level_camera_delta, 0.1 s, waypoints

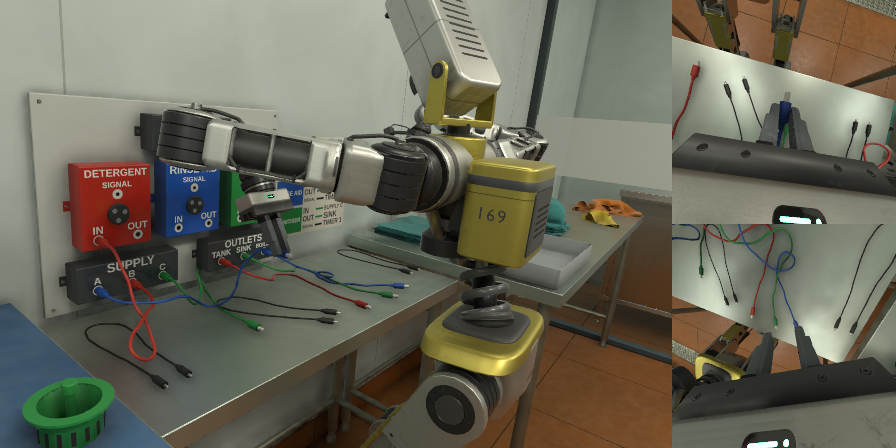R 187 182 1255, -30 93 -21, 16 26 95, 30. L -92 282 908, 41 87 -29, -60 1 -80, 15. Base. Camera 460, 2 24 97, 100 -8 0

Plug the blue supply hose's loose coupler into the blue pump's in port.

R500500500501501501500 L465490508505541505486 B500500500
